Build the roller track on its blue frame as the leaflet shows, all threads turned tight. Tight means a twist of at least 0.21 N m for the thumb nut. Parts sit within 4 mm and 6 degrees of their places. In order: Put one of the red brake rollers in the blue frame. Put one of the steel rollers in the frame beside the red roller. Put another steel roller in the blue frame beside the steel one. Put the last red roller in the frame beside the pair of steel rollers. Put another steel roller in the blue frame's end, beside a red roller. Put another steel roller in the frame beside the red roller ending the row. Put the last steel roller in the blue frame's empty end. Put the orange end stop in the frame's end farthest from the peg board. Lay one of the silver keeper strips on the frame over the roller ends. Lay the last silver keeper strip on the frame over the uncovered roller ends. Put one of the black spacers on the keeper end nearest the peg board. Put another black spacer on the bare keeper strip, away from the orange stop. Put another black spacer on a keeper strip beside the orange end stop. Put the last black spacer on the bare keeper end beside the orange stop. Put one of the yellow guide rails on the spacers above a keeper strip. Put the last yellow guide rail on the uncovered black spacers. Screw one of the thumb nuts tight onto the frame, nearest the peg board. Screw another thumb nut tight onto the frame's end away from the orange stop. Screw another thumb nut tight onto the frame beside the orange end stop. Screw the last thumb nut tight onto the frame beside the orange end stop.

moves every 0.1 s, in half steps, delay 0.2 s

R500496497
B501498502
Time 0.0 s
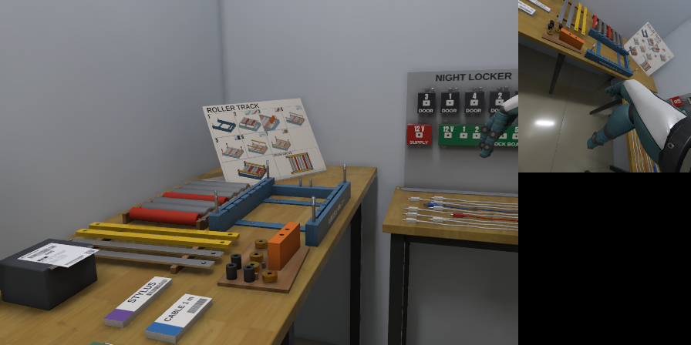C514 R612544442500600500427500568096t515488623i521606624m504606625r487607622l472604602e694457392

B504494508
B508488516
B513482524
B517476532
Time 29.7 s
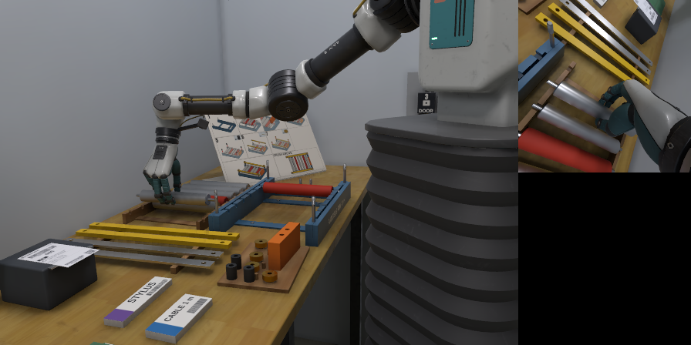C514 R440579534511596527463529412025t515527624i524567626m507567626r490540559l479540554e517517523

R534494513499490498500i498485495r500501498l500501499
Rl500501499
Rr499501499
hold
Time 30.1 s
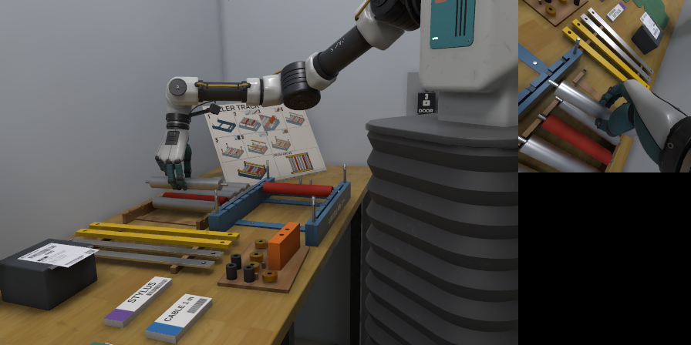C514 R448573537509596528472529409026t515526624i524567626m507567625r490542557l478541551e525513535

hold
hold
B497501499
B489505497
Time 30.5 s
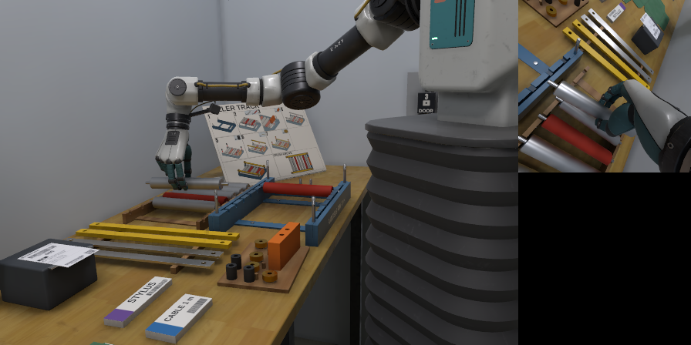C514 R447573537509596528472529409026t515526624i524567626m507567625r490542556l478542551e525513534

B477512495
B466518492
B455523489
B448526487
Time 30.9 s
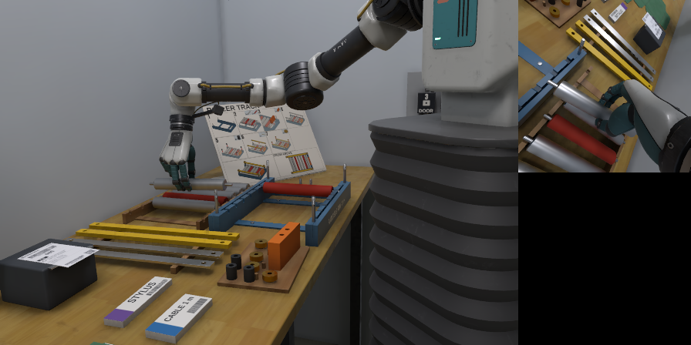C514 R451574538510596527471529409026t515526624i524567626m507567625r490542556l478542551e531513535

B443529486
B441530486
B442530486
B446528487
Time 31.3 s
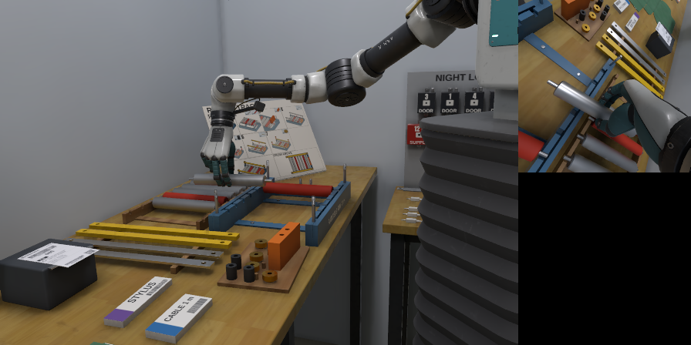C514 R484573542510596527468529410026t515526624i524567626m507567625r490542556l478542551e565513535

B453524488
B462519490
Rt504528490r500501500 B472514493
B485508497
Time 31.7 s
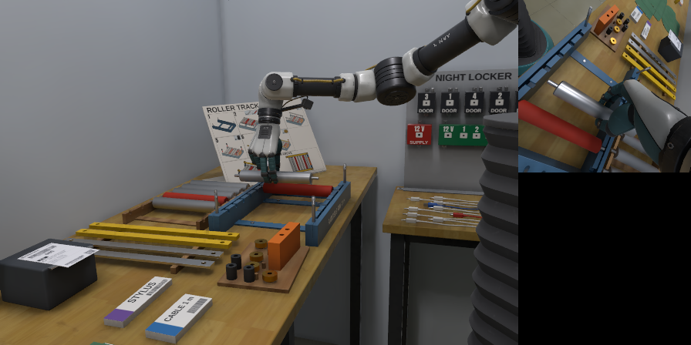C514 R513572543511596527464529411026t515526624i524567626m507567625r490542556l478542551e591513534

hold
hold
hold
hold
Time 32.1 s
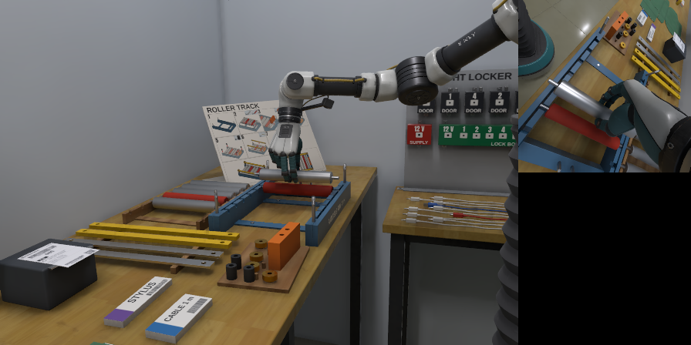C514 R520573544511596527463529412026t516526624i524567626m507567625r490543556l478542551e596514532

R509492498
hold
hold
hold
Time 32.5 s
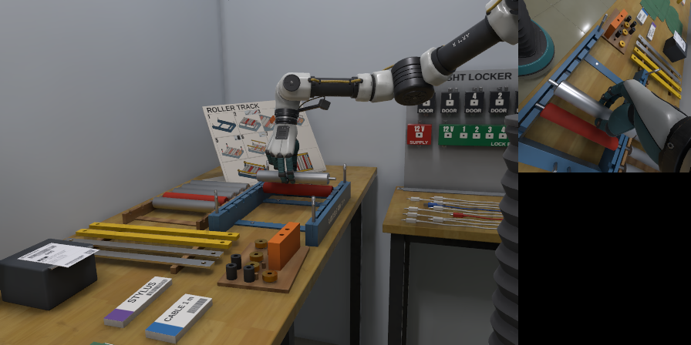C514 R518573544512596527463529412026t516526624i524567626m507567625r490543556l478542551e596513533

hold
R497514500
R497530500500498500500
R499538498
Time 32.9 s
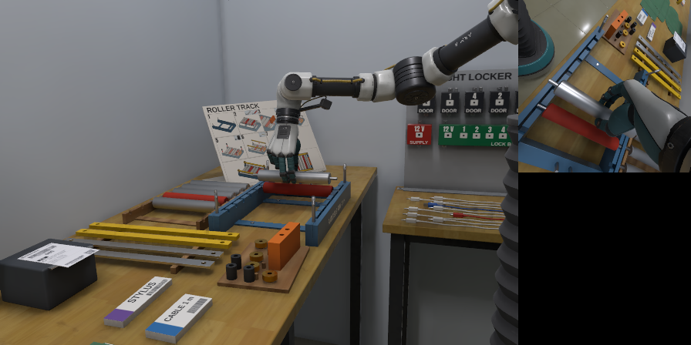C514 R519573544512596527463529412026t516526624i524567626m507567625r490543556l478542551e596513533

R502532499
R503518497
R503504497500500500500
hold
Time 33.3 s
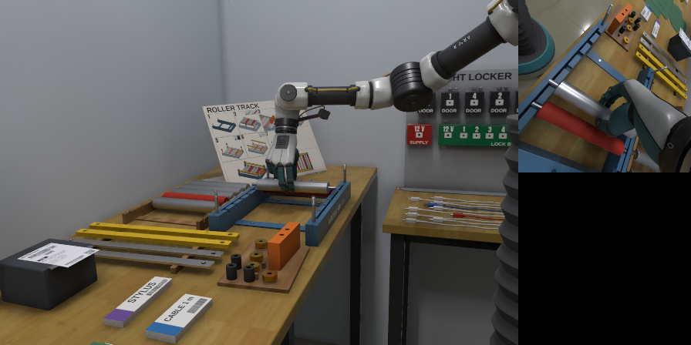C514 R518581544512596527464529411026t516526624i524567626m507567625r490543556l478542551e593517529

hold
R502502499
R502508499501500502500
R503512497
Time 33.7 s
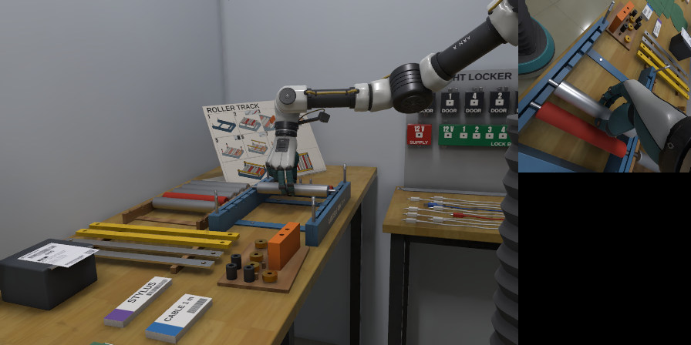C514 R518582544512596526464529411026t516526624i524567626m507567625r490543556l478542551e592517527

R503510497
hold
hold
Rt503529489
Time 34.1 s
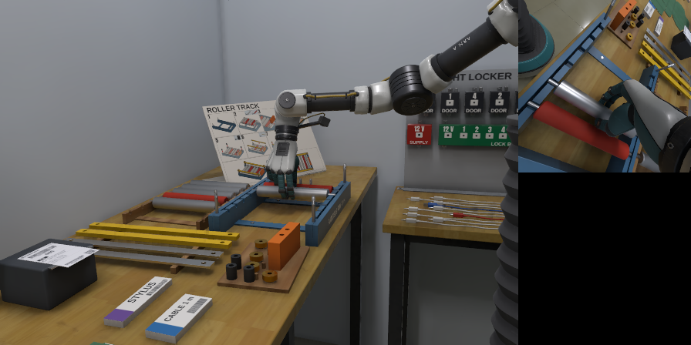C514 R518585544511596527464529411026t516526624i524567626m507567625r490543556l478542551e592518526

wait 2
R504496499t502515496i499492498m499492497
Rt500500501i500499500m500499500
Rt500498500i500502500m500502500
Rt500497500i500504500m500504500
Rt500495499i500507500m500507500r500499502l500499501
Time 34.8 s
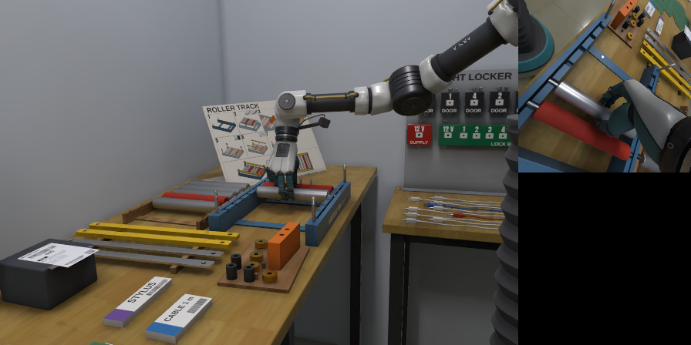C514 R518585544511596527464529411028t516524625i524567626m507567626r490543556l478542551e592518526

Rr500498504l501497503
Rt500497500i499502500m500502500r500499503l500499504
Rt499498500r500499506l500499503
R502482499l500501504
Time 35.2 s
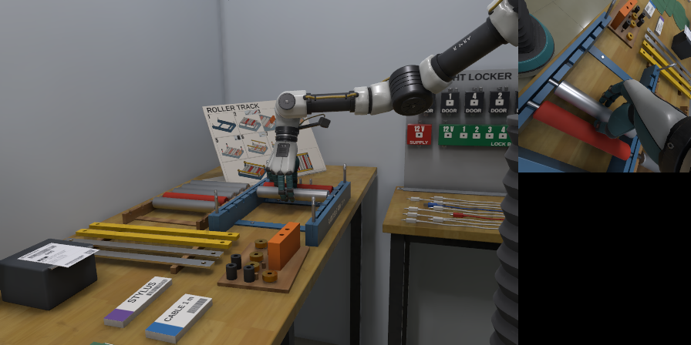C514 R518585544511596527464529411037t516521624i524574626m507574626r490542558l478540552e592518526

R502456499m499499500r500499505
R490442495500506500500t500500501r500500502
R471450485500516500500r500500502l500500501
R466468482500518500500t500501500
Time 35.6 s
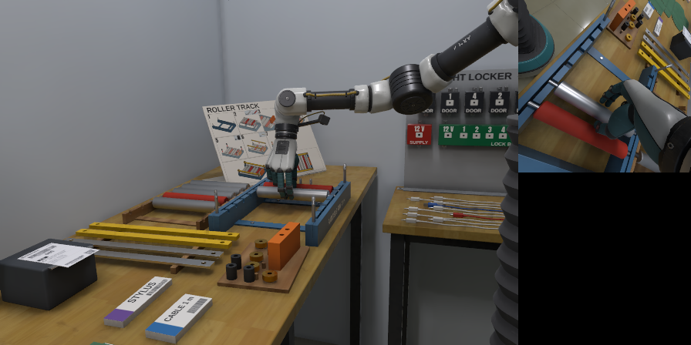C514 R518580544511596527464529411039t515520624i523573626m506573626r490540565l478540557e593516529

R480484486500512500500
Rl501499501
R503496500
hold
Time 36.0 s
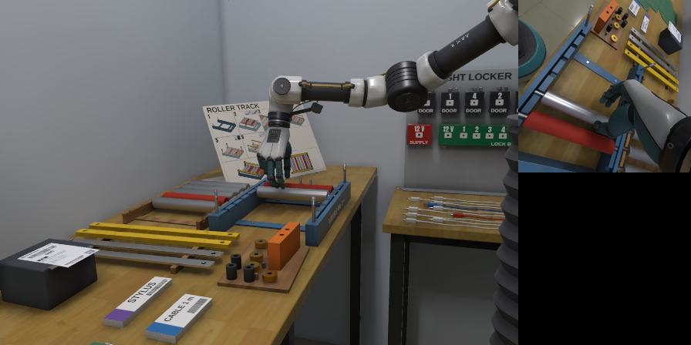C514 R512575542514596526456529415037t515521624i523573626m506573626r490540566l478540558e589516526

Rl500499501
hold
B505497501
B513491503
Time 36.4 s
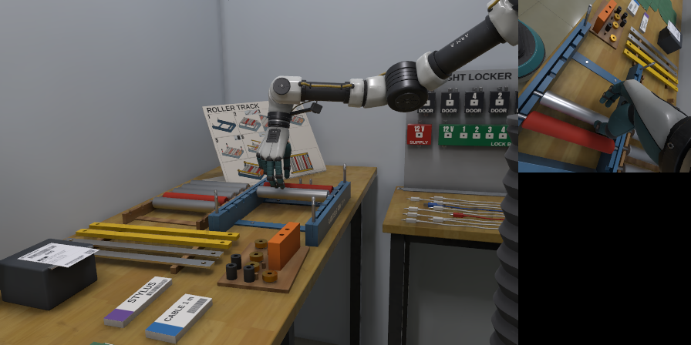C514 R513575542514596526456529415038t515521624i523573626m506573626r490540566l479539559e589516526

B523484506
R492502499502500499500 B531478508
B538473510
B544469511
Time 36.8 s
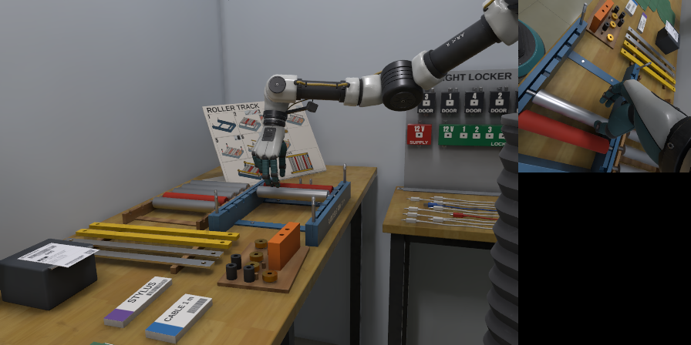C514 R507574542513596526456529415038t515521624i523573626m506573626r490540566l478539560e582516527

B547467512
B548466512
B548467512
B546469511
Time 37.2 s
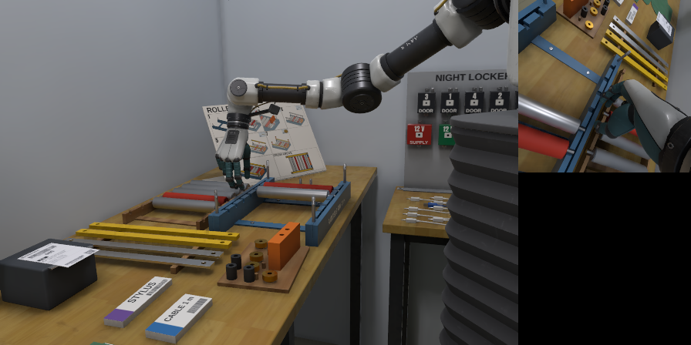C514 R482575544513596527459530414038t515521624i523573626m506573626r490540566l478539560e559516531

B541472510
B534476509
B526481507
B518487505
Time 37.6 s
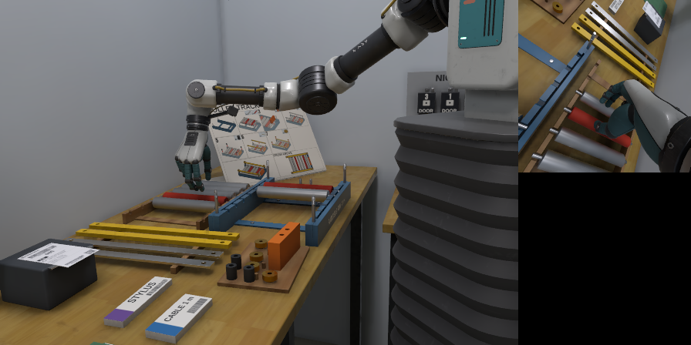C514 R453575545512595527462530412038t515521624i523573626m506573626r490540566l478539560e529516535

B509494502
hold
hold
hold
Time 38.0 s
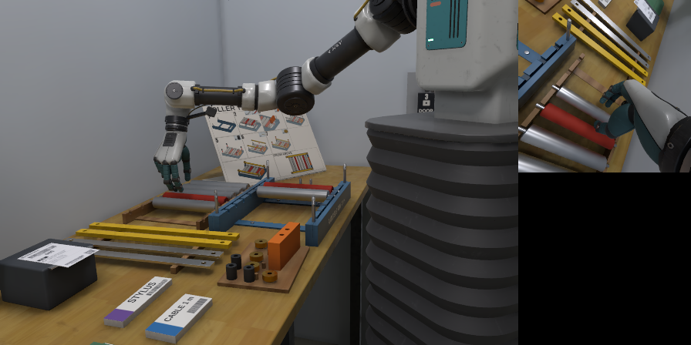C514 R444575545512595527463530412038t515521624i523573626m506573626r490540566l478539560e523516537

hold
hold
R500498500
hold
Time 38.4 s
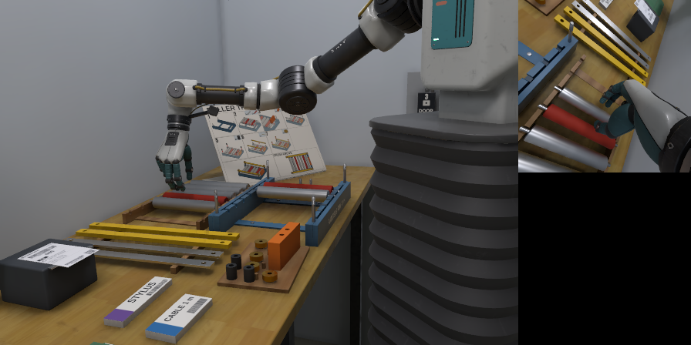C514 R446575545511595528463530412038t515521624i523573626m506573626r490540566l478539560e523516536

hold
hold
R504506499
R503520497
